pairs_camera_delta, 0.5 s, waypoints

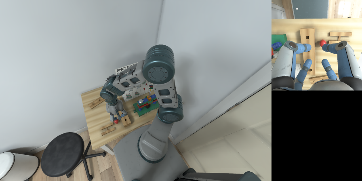R -127 162 718, 3 61 79, -95 -24 21, 50, tips 0 -35 157, 34 0 157, 0 35 157, -34 0 157. Base. Head -28 52. Camera 794, 0 -62 -79

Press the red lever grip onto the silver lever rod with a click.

position x=-30 y=+49 z=+39 rotation rx=-0.1 ry=-0.5 rz=+0.3 index index_x=+0 index_y=+0 index_z=+0 middle middle_x=+0 middle_y=+0 middle_z=+0 ring ring_x=+0 ring_y=+0 ring_z=+0 | base forward=+0 left=+0 turn_left=+0.0 | head pan=+0.1 tilt=+0.0
